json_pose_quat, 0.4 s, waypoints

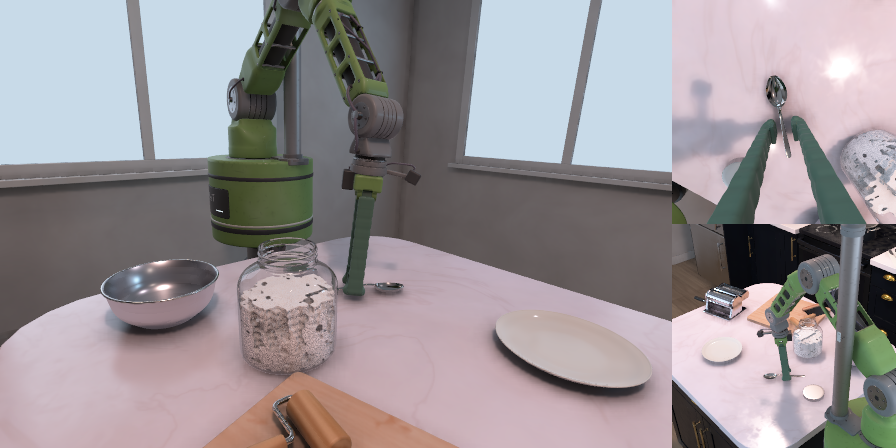R 167 593 26, 7 -5 -100, 64 77 1, 30. Camera 643 1084 324, -63 -73 -26, -76 65 2
{"arm": {"position": [0.167, 0.593, 0.026], "rotation": [0.042, 0.341, 0.939, -0.012], "gripper": 0.030}}

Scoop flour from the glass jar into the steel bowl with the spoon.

{"arm": {"position": [0.164, 0.575, 0.047], "rotation": [0.017, 0.340, 0.939, -0.042], "gripper": 0.040}}
